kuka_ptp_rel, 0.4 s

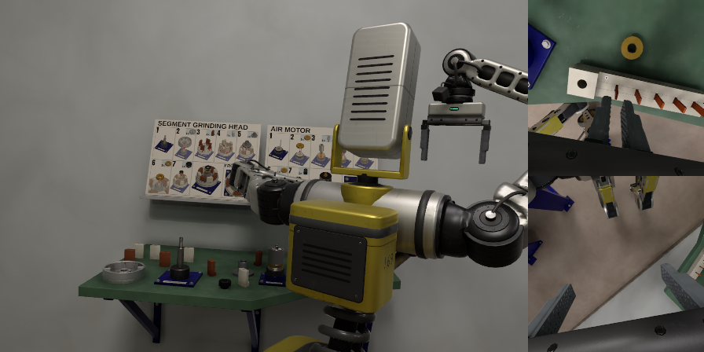R joints 139 33 -78 100 -37 115 -96, 255 -115 424, 0 0 -100, 0 100 0, 110. L joints 105 58 -110 108 -85 81 104, 424 263 79, 0 0 -100, 82 -57 0, 14. Torso joints 392. Base. Camera -714 -283 418, 81 58 -7, 58 -81 5

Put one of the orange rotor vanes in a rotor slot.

L: PTP_REL {A1 -1.82, A2 -0.03, A3 -0.66, A4 0.07, A5 -1.61, A6 -1.79, A7 0.81}
